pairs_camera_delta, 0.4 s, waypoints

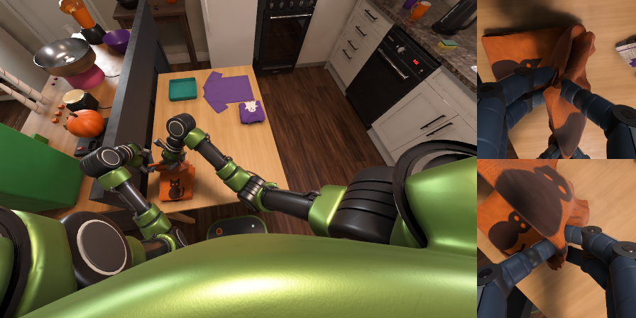R -274 13 708, -25 30 92, 44 -82 38, 4, tips 0 -9 142, 12 12 145, -12 12 145. L -385 27 702, 8 37 93, 2 -93 37, 3, tips 0 9 142, 12 -10 145, -12 -11 145. Base. Camera 822, 0 -44 -90

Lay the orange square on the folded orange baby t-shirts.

R: position x=+11 y=+92 z=+30 rotation rx=-1.0 ry=+1.6 rz=-6.3 grip=-4 thumb thumb_x=+0 thumb_y=+21 thumb_z=-12 index index_x=+0 index_y=-17 index_z=-8 middle middle_x=+0 middle_y=-18 middle_z=-8 | L: position x=+10 y=+91 z=+30 rotation rx=-2.4 ry=-1.5 rz=-1.2 grip=-3 thumb thumb_x=+0 thumb_y=-20 thumb_z=-11 index index_x=+0 index_y=+18 index_z=-9 middle middle_x=+0 middle_y=+19 middle_z=-8 | base forward=+0 left=+0 turn_left=+0.0
